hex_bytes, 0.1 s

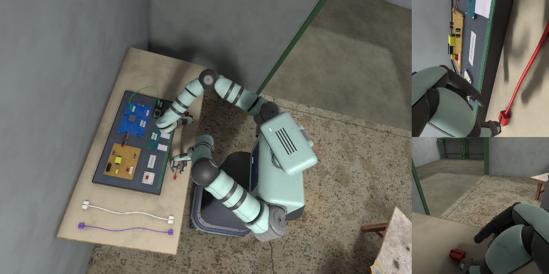R 137 1110 651, 10 68 72, 99 0 -13, 14, tips 13 20 104, 13 58 105, 5 36 63. L 97 1102 336, -8 79 -61, 99 0 -13, 14, tips 13 -20 105, 13 -58 105, 5 -36 62. Base. Camera 1960, 19 88 43, 98 -21 0

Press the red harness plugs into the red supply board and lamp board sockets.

7F67FE829800800800D2580080080080080080080080080081380082D800800800D32800800800800800800800800800800800800
